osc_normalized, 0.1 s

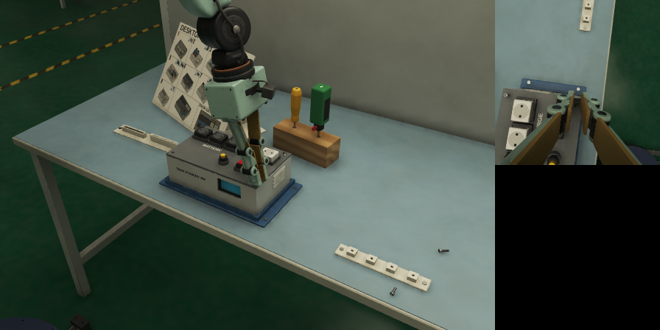R 541 -611 133, 0 -22 -98, -100 -1 0, 14. Base. Camera -196 -1096 759, 68 47 -56, 56 -83 -2

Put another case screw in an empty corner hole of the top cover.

[0.002, -0.003, 0.025, 0.000, 0.000, 0.000, 0.84, 0.000, 0.000, 0.000]
